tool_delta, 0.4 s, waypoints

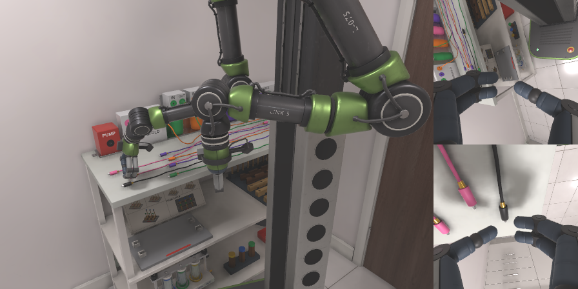R -354 548 989, -22 96 -18, 53 -3 -84, 22, tips 0 -20 129, 12 19 130, -12 19 130. L -14 383 697, -2 77 64, 7 64 -77, 21, tips 0 20 130, 12 -18 131, -12 -18 131. Base. Camera 591, -1 40 92, 100 4 0

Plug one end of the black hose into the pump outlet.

R515497539499500497501t500500500i500501500m500500500 L500500500500500500499t500500500i500500500m500500500 B500500500
